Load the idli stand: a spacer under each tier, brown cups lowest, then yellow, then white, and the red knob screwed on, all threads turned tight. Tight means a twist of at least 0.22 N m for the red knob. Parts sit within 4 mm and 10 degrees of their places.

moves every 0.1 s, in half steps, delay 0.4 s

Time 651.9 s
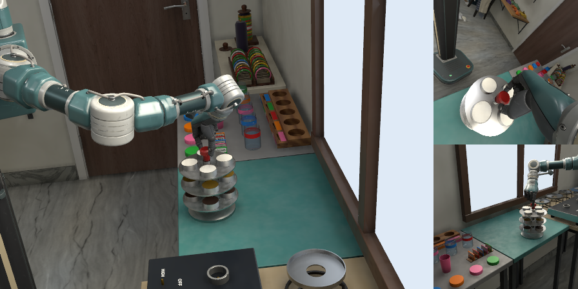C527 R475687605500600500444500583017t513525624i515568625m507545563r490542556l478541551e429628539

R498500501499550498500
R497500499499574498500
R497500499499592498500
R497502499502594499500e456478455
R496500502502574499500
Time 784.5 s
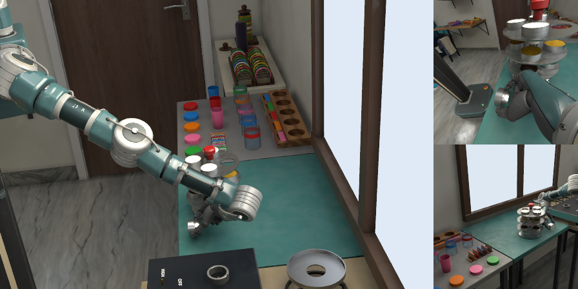C527 R464730573432573500500500600028t516517624i515575625m507545563r490543556l478542551e432657566

R492496502499498494500e467520441
R489494501499500489500e456522424
R488492499500502487500e460516437
R490496503502500490500e479506468
hold
R497500504501500497500
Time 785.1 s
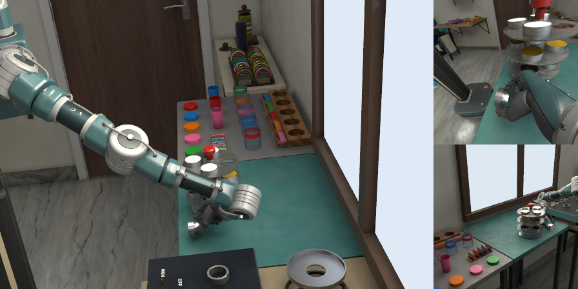C527 R464730573434575499499500600028t516517624i515575625m507545563r490543556l478542551e429659561

R497502504
hold
R496502502
hold
R496502502
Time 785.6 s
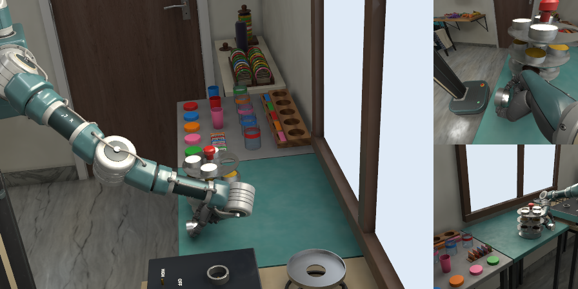C527 R464730573438579500499500600028t516517624i515575625m507545563r490543556l478542551e423661552

R494502501
R496498502t500515498
R494496501
hold
hold
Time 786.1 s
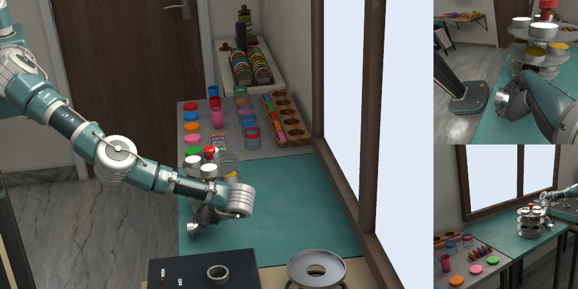C527 R464730573438579500500500600028t517517624i515575625m507545563r490543556l478542551e423661553

R496498502
hold
Rt500514498i502487498
Rt500506499i501494499
Rt500499500i499500500
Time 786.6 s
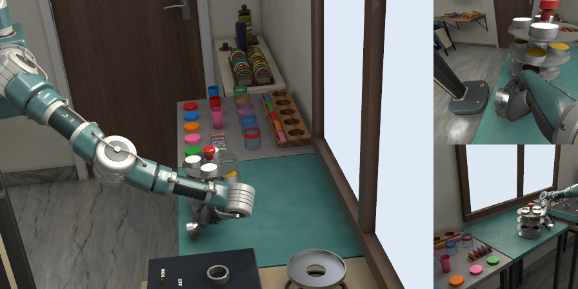C527 R464730573438579500499500600028t516517624i515574625m507545563r490543556l478542551e423661552

Ri499501500
Rt500499500i500502500
Rt500498500i500502500
Rt500496500i500504500
Ri500504500m500499505r500498504l501498503
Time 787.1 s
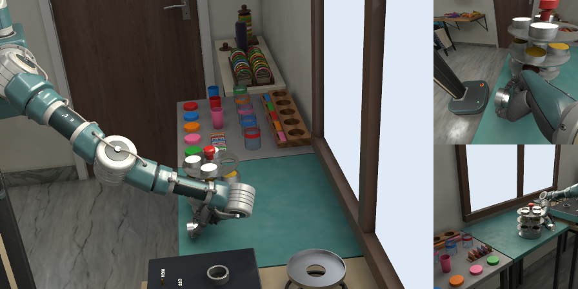C527 R464730573438579500499500600030t516515624i515576625m507545563r490543556l478542551e423661552

Rt499499500m500499506r500499503l500499503
Rm500500506r500498507l501498505
Ri500501500m500500506r500499504l500499503
Rm500500505
Rm500499504r500500502l500500502
